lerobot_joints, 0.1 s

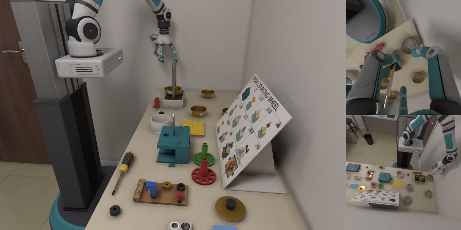R joints -52 26 108 0 46 46, 373 399 233, 0 0 -100, 100 10 0, 111, tips 0 -27 147, 39 -13 147, 48 66 147, -48 66 147, -39 -13 147. Torso joints 730. Base. Camera 517 -1007 525, -6 90 -44, 100 6 -1
{"j1.pos": -51.7, "j2.pos": 25.6, "j3.pos": 108.5, "j4.pos": 0.0, "j5.pos": 46.0, "j6.pos": 46.1, "grip.pos": 70, "thumb_x.pos": 0.0, "thumb_y.pos": -26.7, "thumb_z.pos": 146.9, "index_x.pos": 38.7, "index_y.pos": -12.9, "index_z.pos": 146.7, "middle_x.pos": 48.3, "middle_y.pos": 65.9, "middle_z.pos": 147.0, "ring_x.pos": -48.1, "ring_y.pos": 66.0, "ring_z.pos": 147.0, "little_x.pos": -38.6, "little_y.pos": -12.9, "little_z.pos": 146.8, "t1.pos": 730.5, "forward.pos": 0.0, "left.pos": 0.0, "turn_left.pos": 0.0}

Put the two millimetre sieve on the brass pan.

{"j1.pos": -51.7, "j2.pos": 31.1, "j3.pos": 109.1, "j4.pos": 0.2, "j5.pos": 39.6, "j6.pos": 45.9, "grip.pos": 70, "thumb_x.pos": 0.0, "thumb_y.pos": -27.6, "thumb_z.pos": 146.3, "index_x.pos": 39.5, "index_y.pos": -13.3, "index_z.pos": 146.1, "middle_x.pos": 48.2, "middle_y.pos": 65.8, "middle_z.pos": 147.1, "ring_x.pos": -48.0, "ring_y.pos": 66.0, "ring_z.pos": 147.1, "little_x.pos": -39.5, "little_y.pos": -13.2, "little_z.pos": 146.2, "t1.pos": 730.5, "forward.pos": 0.0, "left.pos": 0.0, "turn_left.pos": 0.0}
